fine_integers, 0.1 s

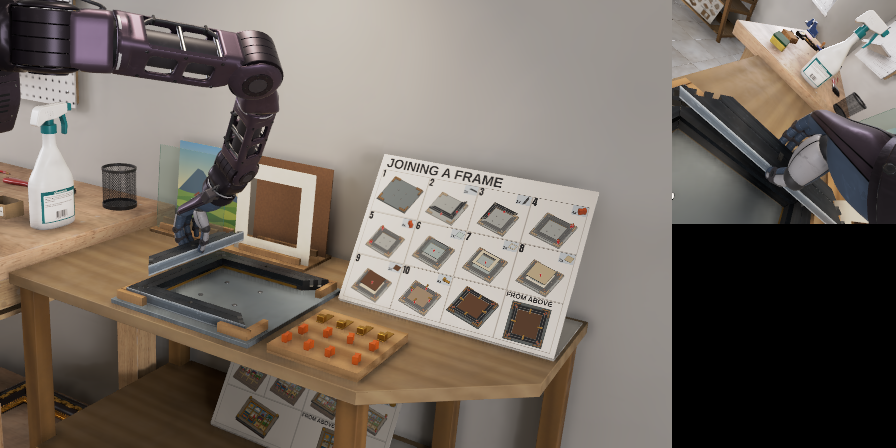R 446 -207 65, 0 0 -100, 25 97 0, 31, tips 13 18 104, 17 62 105, 3 62 105, -11 61 102, -23 59 92. Base. Camera -920 -857 585, 92 24 -29, 27 -96 6
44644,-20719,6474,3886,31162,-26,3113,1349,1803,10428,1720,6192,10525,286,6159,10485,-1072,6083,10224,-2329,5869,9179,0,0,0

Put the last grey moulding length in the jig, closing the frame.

42445,-26415,6425,3889,31181,-48,1648,1357,3975,9820,1686,4925,10207,351,5601,10324,-993,5783,10138,-2314,5893,9156,-10,-18,-3
